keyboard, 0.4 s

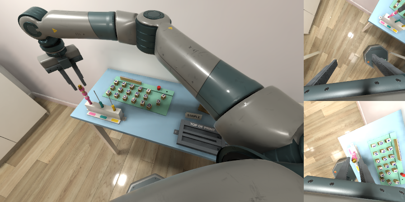R -333 422 411, 1 100 0, 75 -1 66, 32. L -553 253 114, 0 100 0, 94 0 35, 128. Base. Camera 642, 0 80 60, 100 0 0

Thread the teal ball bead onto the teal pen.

R> d79 r31 w4 e3
